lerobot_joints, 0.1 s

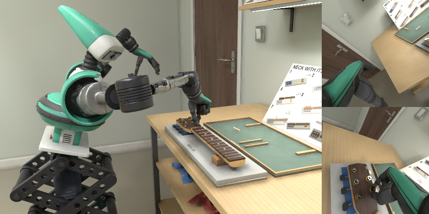R joints 139 68 -116 121 97 -51 8, 518 -171 66, 0 0 -100, 73 68 0, 1, tips 14 35 124, 16 59 125, 7 44 64, -10 41 57, -21 41 52. L joints 111 75 -45 136 92 -104 58, 403 230 224, 0 0 -100, -100 0 0, 96, tips 15 12 123, 21 -106 124, 4 -106 125, -13 -107 122, -28 -104 102. Torso joints 114. Base. Camera 88 -1277 432, 24 94 -25, 97 -26 -5
{"right_j1.pos": 139.5, "right_j2.pos": 68.4, "right_j3.pos": -116.1, "right_j4.pos": 120.6, "right_j5.pos": 96.6, "right_j6.pos": -50.8, "right_j7.pos": 8.1, "right_grip.pos": 1, "right_thumb_x.pos": 14.3, "right_thumb_y.pos": 35.1, "right_thumb_z.pos": 124.1, "right_index_x.pos": 16.0, "right_index_y.pos": 58.8, "right_index_z.pos": 124.6, "right_middle_x.pos": 6.6, "right_middle_y.pos": 44.1, "right_middle_z.pos": 64.3, "right_ring_x.pos": -9.6, "right_ring_y.pos": 41.0, "right_ring_z.pos": 57.3, "right_little_x.pos": -21.5, "right_little_y.pos": 40.8, "right_little_z.pos": 52.0, "left_j1.pos": 110.7, "left_j2.pos": 75.2, "left_j3.pos": -45.1, "left_j4.pos": 136.1, "left_j5.pos": 92.4, "left_j6.pos": -104.1, "left_j7.pos": 57.8, "left_grip.pos": 100, "left_thumb_x.pos": 15.1, "left_thumb_y.pos": 12.0, "left_thumb_z.pos": 123.1, "left_index_x.pos": 21.1, "left_index_y.pos": -105.7, "left_index_z.pos": 124.2, "left_middle_x.pos": 4.0, "left_middle_y.pos": -106.2, "left_middle_z.pos": 125.3, "left_ring_x.pos": -12.5, "left_ring_y.pos": -106.9, "left_ring_z.pos": 121.5, "left_little_x.pos": -28.1, "left_little_y.pos": -104.4, "left_little_z.pos": 102.2, "t1.pos": 114.1, "forward.pos": 0.0, "left.pos": 0.0, "turn_left.pos": 0.0}

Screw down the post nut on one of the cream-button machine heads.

{"right_j1.pos": 142.0, "right_j2.pos": 65.9, "right_j3.pos": -117.5, "right_j4.pos": 127.2, "right_j5.pos": 76.2, "right_j6.pos": -58.3, "right_j7.pos": 48.6, "right_grip.pos": 0, "right_thumb_x.pos": 17.3, "right_thumb_y.pos": 48.5, "right_thumb_z.pos": 120.0, "right_index_x.pos": 17.6, "right_index_y.pos": 47.0, "right_index_z.pos": 120.2, "right_middle_x.pos": 6.6, "right_middle_y.pos": 45.2, "right_middle_z.pos": 62.3, "right_ring_x.pos": -10.4, "right_ring_y.pos": 41.3, "right_ring_z.pos": 56.9, "right_little_x.pos": -21.5, "right_little_y.pos": 41.8, "right_little_z.pos": 50.9, "left_j1.pos": 110.6, "left_j2.pos": 75.3, "left_j3.pos": -45.1, "left_j4.pos": 136.0, "left_j5.pos": 92.3, "left_j6.pos": -103.9, "left_j7.pos": 57.7, "left_grip.pos": 100, "left_thumb_x.pos": 15.1, "left_thumb_y.pos": 12.0, "left_thumb_z.pos": 123.1, "left_index_x.pos": 21.1, "left_index_y.pos": -105.7, "left_index_z.pos": 124.2, "left_middle_x.pos": 4.0, "left_middle_y.pos": -106.2, "left_middle_z.pos": 125.3, "left_ring_x.pos": -12.5, "left_ring_y.pos": -106.9, "left_ring_z.pos": 121.5, "left_little_x.pos": -28.1, "left_little_y.pos": -104.4, "left_little_z.pos": 102.2, "t1.pos": 114.2, "forward.pos": 0.0, "left.pos": 0.0, "turn_left.pos": 0.0}
